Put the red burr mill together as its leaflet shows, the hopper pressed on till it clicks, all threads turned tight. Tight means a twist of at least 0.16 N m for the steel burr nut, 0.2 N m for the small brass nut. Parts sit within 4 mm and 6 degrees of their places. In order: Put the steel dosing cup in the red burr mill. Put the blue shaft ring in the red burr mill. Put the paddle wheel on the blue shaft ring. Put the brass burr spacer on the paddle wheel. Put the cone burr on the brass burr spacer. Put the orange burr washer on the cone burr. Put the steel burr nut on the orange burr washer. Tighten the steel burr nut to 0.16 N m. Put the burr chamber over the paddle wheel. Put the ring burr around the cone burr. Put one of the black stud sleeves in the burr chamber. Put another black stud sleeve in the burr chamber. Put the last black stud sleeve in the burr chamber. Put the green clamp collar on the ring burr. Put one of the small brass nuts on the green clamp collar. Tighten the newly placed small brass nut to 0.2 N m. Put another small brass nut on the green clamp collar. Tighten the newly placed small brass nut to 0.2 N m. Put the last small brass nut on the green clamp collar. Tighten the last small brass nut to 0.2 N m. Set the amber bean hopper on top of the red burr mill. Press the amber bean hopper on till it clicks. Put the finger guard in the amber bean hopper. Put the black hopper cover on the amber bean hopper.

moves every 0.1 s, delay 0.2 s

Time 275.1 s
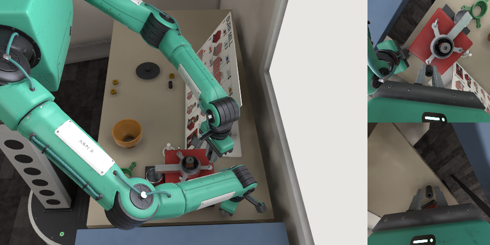C553 R535783374491599504454500411034e466684334 L520739397492600495446500584016e476679480

hold
hold
L498504501
L498505501
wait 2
L498502501
L499499501
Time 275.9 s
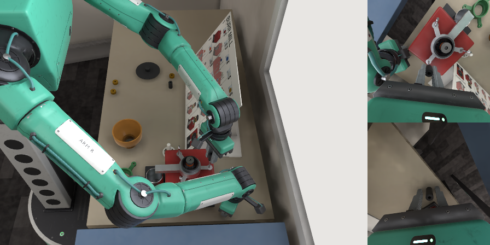C553 R535784374491600504454500411034e466684335 L520739397492600494446500584016e476679480

L498498500
L498499499
L498502500
L499504501
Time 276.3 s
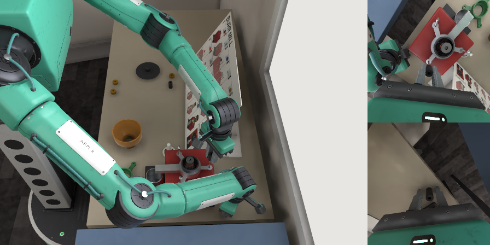C553 R535784374491600504454500411034e466684334 L520739397492600495446500584016e476678480

hold
hold
hold
L499510501
L498520501
